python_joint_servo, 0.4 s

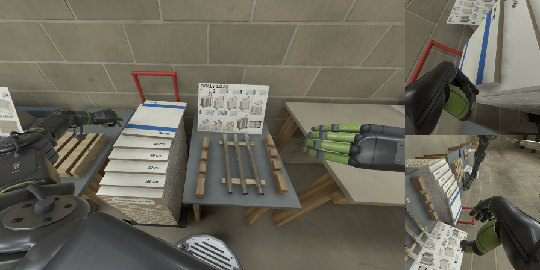R joints 95 82 -78 127 139 -46 -96, 383 -163 385, 64 45 -63, -45 88 17, 57, tips 15 11 124, 21 83 125, 3 82 126, -12 82 122, -28 84 110. L joints 48 72 -60 31 154 -64 -121, 466 670 126, 47 11 -87, -66 70 -27, 0, tips 21 -44 80, 18 -47 124, 6 -43 75, -10 -40 66, -23 -39 60. Torso joints 364. Base. Head 21 46. Camera 96 30 634, 65 25 -72, 35 -94 0
right.servo_j([1.655, 1.432, -1.359, 2.209, 2.422, -0.806, -1.684])
right.gripper.move(0.057)
right.move_thumb(0.015, 0.011, 0.124)
right.move_index(0.021, 0.083, 0.125)
right.move_middle(0.003, 0.082, 0.126)
right.move_ring(-0.012, 0.082, 0.122)
right.move_little(-0.028, 0.084, 0.110)
left.servo_j([0.829, 1.265, -1.040, 0.537, 2.690, -1.116, -2.115])
left.gripper.move(0.000)
left.move_thumb(0.021, -0.044, 0.080)
left.move_index(0.018, -0.047, 0.124)
left.move_middle(0.006, -0.043, 0.075)
left.move_ring(-0.010, -0.040, 0.066)
left.move_little(-0.023, -0.039, 0.060)
torso.move(0.364)
base.move(0.000, 0.000, 0.000)
head.move(0.361, 0.799)

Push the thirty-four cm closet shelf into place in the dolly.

right.servo_j([1.656, 1.432, -1.359, 2.209, 2.423, -0.807, -1.683])
right.move_thumb(0.016, 0.010, 0.124)
right.move_ring(-0.012, 0.083, 0.122)
right.move_little(-0.027, 0.084, 0.110)
left.servo_j([0.595, 1.297, -0.830, 0.702, 2.670, -1.010, -2.099])
left.move_index(0.017, -0.047, 0.124)
left.move_ring(-0.010, -0.041, 0.067)
